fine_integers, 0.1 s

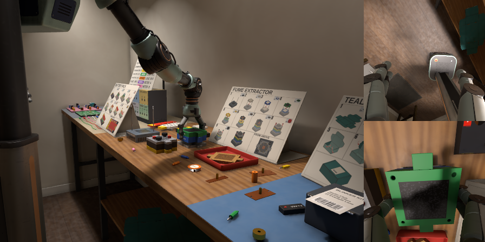R 498 -485 47, -1 0 -100, 64 -77 -1, 94, tips 0 -57 146, 12 54 147, -12 54 147. L 368 308 221, 0 0 -100, 0 -100 0, 126, tips 0 75 145, 12 -74 147, -12 -74 147. Base. Camera -796 -615 350, 97 13 -18, 14 -99 0
49782,-48474,4697,-29524,-10586,98,9405,0,-5706,14577,1152,5408,14695,-1151,5411,14701,36809,30849,22143,31409,1,-39,12610,0,7514,14544,1152,-7409,14653,-1151,-7410,14653,0,0,0

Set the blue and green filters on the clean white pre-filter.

49794,-48487,3555,-29550,-10592,57,7907,0,-3577,14544,1152,3711,14695,-1152,3715,14701,36728,30812,22174,31408,-1,-16,12610,0,7515,14544,1151,-7410,14652,-1152,-7410,14652,-4,23,1
